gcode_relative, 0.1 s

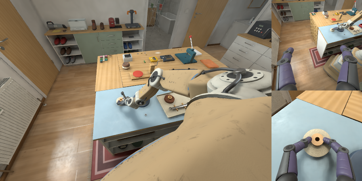R 526 -281 891, 76 -4 -64, -4 -100 1, 28, tips 0 -21 145, 0 24 146. L 296 492 1346, 55 -66 -51, -73 -68 8, 126, tips 0 75 146, 0 -74 147. Base. Head -42 48. Camera 57 -25 1583, 50 -46 -74, -67 -74 1

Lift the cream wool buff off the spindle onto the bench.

T1 G91 G1 X-1.3 Y0.0 Z-1.0 A0.0 B0.0 C0.0 S12.8
